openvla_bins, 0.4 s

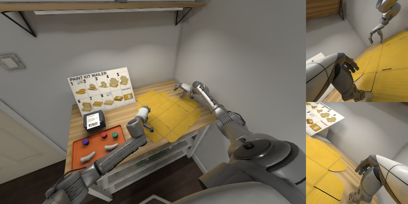R 228 -81 993, -30 41 86, -57 -80 18, 63, tips 12 11 134, 25 91 136, 6 91 135, -11 92 131. L -42 103 794, 9 34 94, -16 93 -32, 63, tips 12 -11 134, 25 -90 136, 6 -91 135, -11 -92 131. Base. Camera 1457, 0 -74 -68

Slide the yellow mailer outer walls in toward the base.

128 135 135 128 128 128 155 128 128 128 128 128 128 128 128 128 128 128 128 128 136 135 128 128 128 157 128 128 128 128 128 128 128 128 128 128 128 128 128 128 128
